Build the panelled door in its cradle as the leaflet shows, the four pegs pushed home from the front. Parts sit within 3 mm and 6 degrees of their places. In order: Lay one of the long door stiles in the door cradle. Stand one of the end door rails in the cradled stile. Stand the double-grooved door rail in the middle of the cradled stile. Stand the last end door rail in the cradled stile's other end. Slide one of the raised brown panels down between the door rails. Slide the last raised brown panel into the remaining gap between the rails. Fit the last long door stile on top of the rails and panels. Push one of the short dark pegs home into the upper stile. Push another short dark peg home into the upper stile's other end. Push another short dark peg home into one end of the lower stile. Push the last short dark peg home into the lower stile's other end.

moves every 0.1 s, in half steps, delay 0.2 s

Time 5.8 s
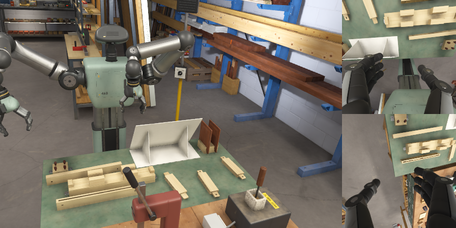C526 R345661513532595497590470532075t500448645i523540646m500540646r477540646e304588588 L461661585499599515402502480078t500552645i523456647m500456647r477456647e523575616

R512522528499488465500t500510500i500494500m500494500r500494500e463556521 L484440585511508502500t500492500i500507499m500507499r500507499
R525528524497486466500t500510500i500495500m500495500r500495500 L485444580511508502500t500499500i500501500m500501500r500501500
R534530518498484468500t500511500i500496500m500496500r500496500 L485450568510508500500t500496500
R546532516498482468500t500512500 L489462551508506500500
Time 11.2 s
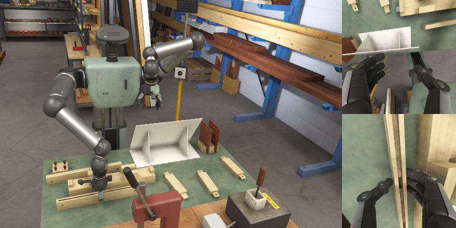C526 R429750515491597522466476591024t500479645i523520647m500520647r477520647e380640531 L484665598499598521401502485066t500543645i523460647m500460647r477460647e538578635

Rt500518491i500492496m500492496r500492496 L578564459
Rt500522489i500489495m500489495r500489495 L578564460494496499500
Ri500489496m500489496r500489496 L578566460491494498500
Rt500522490i500488496m500487496r500487496 L576566461491494498500
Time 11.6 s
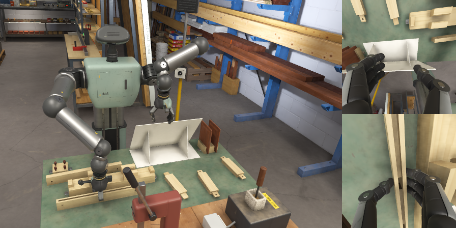C526 R429750515491597522466476591019t500482644i523518646m500519646r477519646e380640531 L501680589498598517402502481066t500543645i523460647m500460647r477460647e544584635

L578564460493496497500
L578566460493496497500
L576564459493494497500
L576564459494494499500e521550482
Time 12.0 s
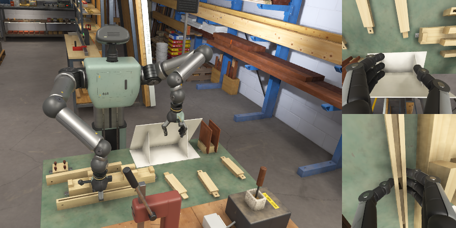C526 R429750515491597522466476591019t500482644i523518646m500518646r477518646e380640531 L519695580499599513403502477066t500543645i523460647m500460647r477460647e550594633

L576564461494496499500e525566483
L578566460491496498500e521566484
L578566460491494498500e515562481
L574564459494494499500e510558476
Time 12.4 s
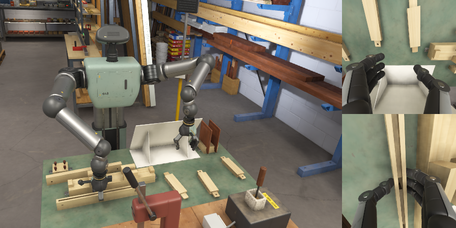C526 R429750515491597522466476591019t500482644i523518646m500518646r477518646e380640531 L536710571498600509403501474066t500543645i523460647m500460647r477460647e555605630

L574564459494494499500e507562474
L576564459493494497500e503558473
L574564461493496497500e495554464
L568558460492496500500e494554467
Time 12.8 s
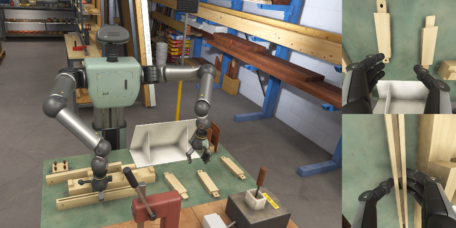C526 R429750515491597522466476591019t500482644i523518646m500518646r477518646e380640531 L553725562499600505405500469066t500543645i523460647m500460647r477460647e558618626

L561554466494496499500e492552467
L544538475496496499500
L527524481496498499500
L513510491
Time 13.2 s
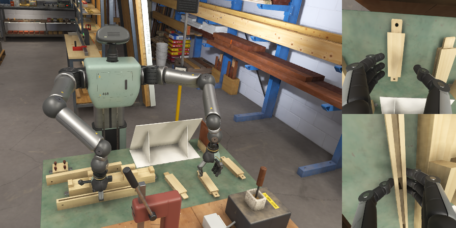C526 R429750515491597522466476591019t500482644i523518646m500518646r477518646e379640531 L568738555499600502406500467066t500543645i523460647m500460647r477460647e557630620

hold
hold
hold
hold
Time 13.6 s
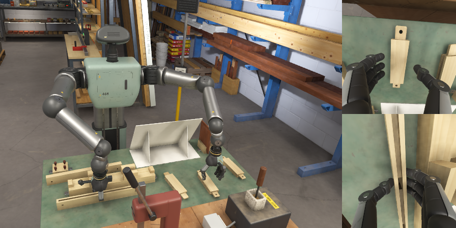C526 R429750515491597522466476591019t500482644i523518646m500518646r477518646e379640531 L571741553499600501406500466066t500543645i523460647m500460647r477460647e556633617

L496496499
R496496501 L496494499
hold
hold
hold
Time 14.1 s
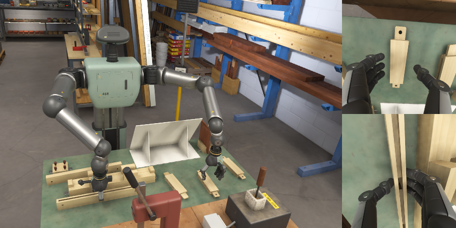C526 R429750515491597522466476591019t500482644i523518646m500518646r477518646e379640531 L571740552499600500406500466066t500543645i523460647m500460647r477460647e556633617

R496480503 L496510503
R496462503 L497524505
R498444502 L497538507500500498500
R499428504 L497546505t500499500i500502500m500502500r500502500
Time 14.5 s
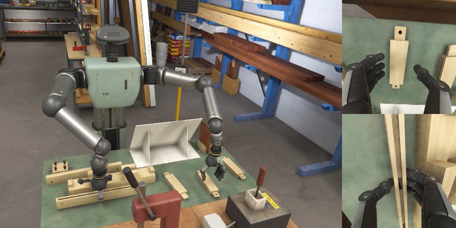C526 R429748515491597522466476591019t500482644i523518646m500518646r477518646e379639531 L571742552499600500406499466066t500543645i523460647m500460647r477460647e556633617

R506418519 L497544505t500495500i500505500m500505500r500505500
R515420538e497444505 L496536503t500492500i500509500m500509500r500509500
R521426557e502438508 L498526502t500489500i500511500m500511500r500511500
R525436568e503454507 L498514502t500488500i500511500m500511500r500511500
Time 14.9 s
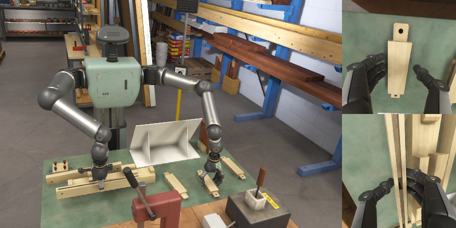C526 R430733518492597522466477591019t500482644i523518646m500518646r477518646e375631531 L571752553500600501406500466061t500541645i523462647m500462647r477462647e555638615

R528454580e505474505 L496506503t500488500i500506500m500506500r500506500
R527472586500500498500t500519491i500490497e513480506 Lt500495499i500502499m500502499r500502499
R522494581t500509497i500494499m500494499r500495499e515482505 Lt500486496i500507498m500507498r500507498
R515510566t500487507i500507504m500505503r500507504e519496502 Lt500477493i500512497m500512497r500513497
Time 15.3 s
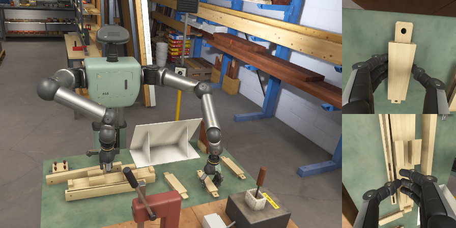C526 R436720533492597521466477591000t500497638i523508643m500510643r477508643e375620533 L571755553500600500406500466046t500534646i523470647m500470647r477470647e554641614

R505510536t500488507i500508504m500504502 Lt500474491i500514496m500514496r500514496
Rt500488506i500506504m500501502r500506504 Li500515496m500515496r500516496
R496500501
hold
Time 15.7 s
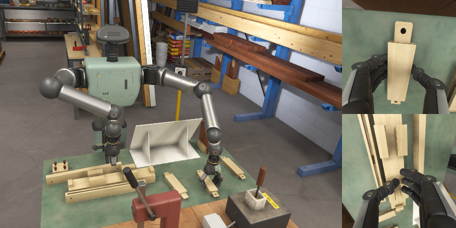C526 R439722545492597521466477591006t500490643i523512646m500514646r477512646e377618533 L571755553500600500406500466043t500531645i523471646m500471646r477470646e554641614

hold
R499504494t500495500i500504500m500504500r500504500
R502514481502500500500t500492500i500507500m500507500r500507500
R506530466504500501500t500490500i500509500m500509500r500509500
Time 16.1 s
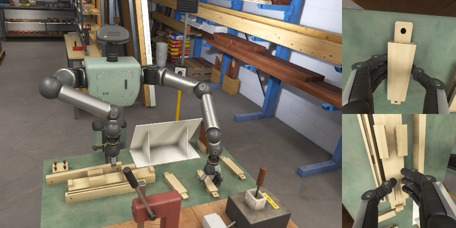C526 R439722544492597521466477591010t500486645i523513647m500513647r477513647e377618533 L571755553500600500406500466043t500531645i523471646m500471646r477471646e554641614

R508540456505500503500m500507500
R509546451505502503500
R509544451504502501500t500498500
R507536460502500502500
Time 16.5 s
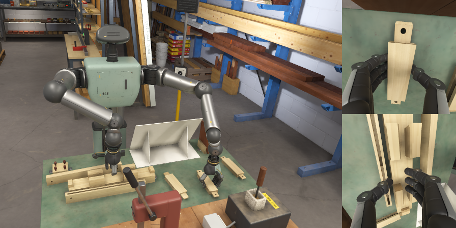C526 R441729536491597525467474591028t500477645i523522647m500522647r477522647e382622533 L571755553500600500406500466043t500531645i523471646m500471646r477471646e554641614

R505522473502500500500
R501512485
R497504496500500500500
hold
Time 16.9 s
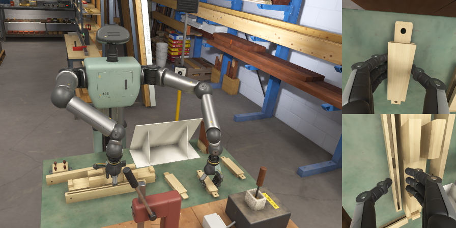C526 R443736528490596527468471590030t500475645i523522647m500523647r477522647e389628533 L571755553500600500406500466043t500531645i523471646m500471646r477471646e554641614

hold
R498510502
R498524502
R496532503498500500500
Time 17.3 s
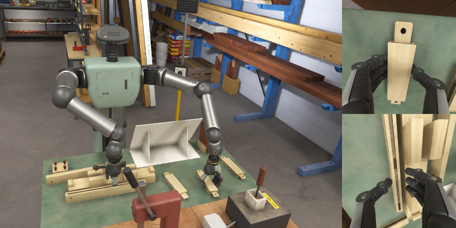C526 R443737528490596527468471590030t500475645i523522647m500523647r477522647e389629533 L571755553500600500406500466043t500531645i523471646m500471646r477471646e554641614

R496532503
R496526503
R498518500
R498510498
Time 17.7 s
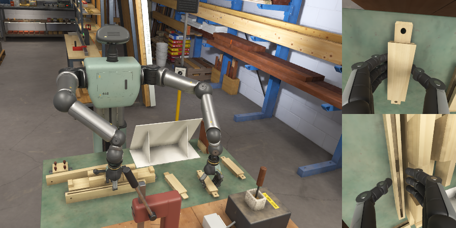C526 R443743528490596527468471590030t500475645i523522647m500523647r477522647e391633533 L571755553500600500406500466043t500531645i523471646m500471646r477471646e554641614

R499504496
R499502496
R500502498
R500508498i500500499r500500499
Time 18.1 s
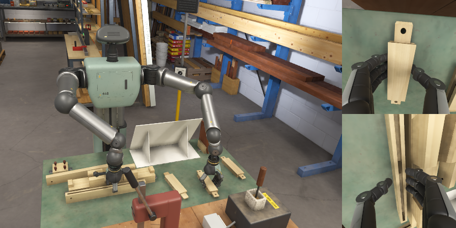C526 R443746527490596527468471590030t500475645i523523647m500523647r477523647e392635534 L571755553500600500406500466043t500531645i523471646m500471646r477471646e554641614

R498514498t500502499i500498499r500498499
R498516498t500505500i500498500r500498500
R498512500t500505500i500499500r500499500
Rt500505500
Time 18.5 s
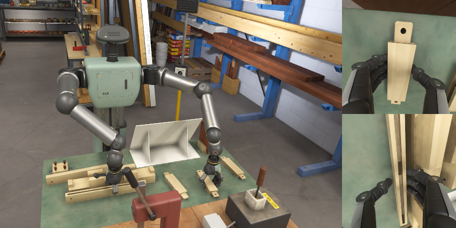C526 R444748527490596527468471590030t500476645i523523647m500524647r477523647e393636534 L571755553500600500406500466043t500531645i523471646m500471646r477471646e554641614

Rt500505500
R498498500t500505500
Rt500502499i500498499m500498499r500498499
Rt500509496i500493498m500493498r500493498
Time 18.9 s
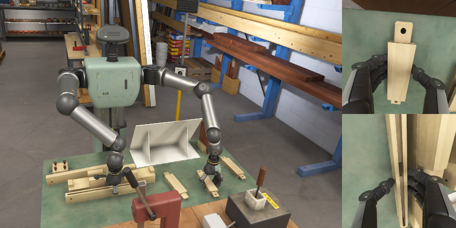C526 R444749527490596527468472590024t500482645i523523647m500523647r477523647e393637534 L571755553500600500406500466043t500531645i523471646m500471646r477471646e554641614

Rt500517492i500488497m500488497r500488497
Rt500522489i500486496m500487496r500487496
Ri500488496
Rt500522489i500488496r500488496
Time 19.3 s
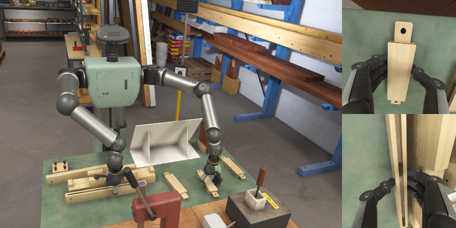C526 R444749527490596526468472590020t500483644i523521646m500521646r477521646e393638534 L571755553500600500406500466043t500531645i523471646m500471646r477471646e554641614

R504496501
R514496497498500498500
R526496495498498498500
R531496494496496499500t500517493i500491498m500491498r500491498
R527498495496496499500t500506498i500497499m500497499r500497499
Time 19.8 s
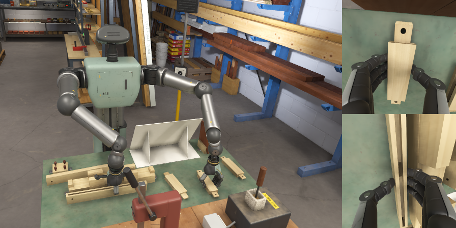C526 R445749526490596526468472590019t500484644i523521646m500520646r477520646e395638534 L571755553500600500406500466043t500531645i523471646m500471646r477471646e554641614

R518498497498498498500t500499500i500501500m500501500r500501500
R506498499
R500500500498500498500t500499500m500501500r500501500
R490500500491500496500i500501500
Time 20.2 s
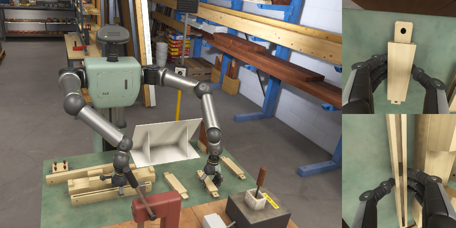C526 R451749525490597524466474590020t500483644i523522647m500521646r477521646e400638536 L571755553500600500406500466043t500531645i523471646m500471646r477471646e554641614

R482500499484500493500t500497500i500503500m500503500r500503500
R475502499480502492500t500490500i500507500m500506500r500506500
R473502497476502490500t500500501i500498500m500498500r500498500e453482487
R477500498478502490500t500504500i500493500m500493500r500493500
